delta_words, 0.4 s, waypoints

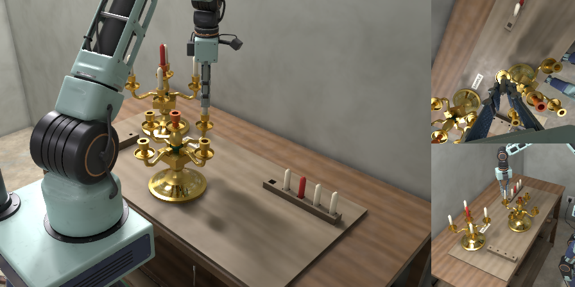R -21 553 1171, -1 100 0, 2 0 -100, 15. Base. Camera 1613, 1 51 86, 100 -1 0

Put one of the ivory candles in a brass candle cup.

R tipaway 0 open 13 B500500500
